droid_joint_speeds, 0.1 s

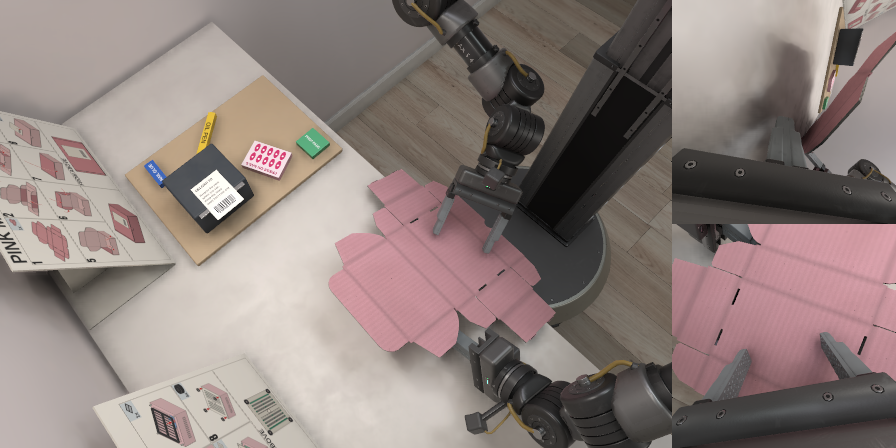R joints 19 17 -99 91 55 -47 16, 388 -29 14, 73 25 -64, 48 -85 22, 88. L joints 47 15 -89 35 -29 47 104, 541 72 26, 2 -89 -45, -14 -45 88, 0. Torso joints 930. Base. Camera 742 107 864, -22 -34 -91, -74 67 -7

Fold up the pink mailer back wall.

[0.03, 0.09, 0.07, 0.08, -0.27, 0.03, 0.25, 0.20, -0.01, -0.21, -0.07, -0.36, 0.08, 0.43, 0.04, 1.00, 0.000, 0.000, 0.000, 0.00]
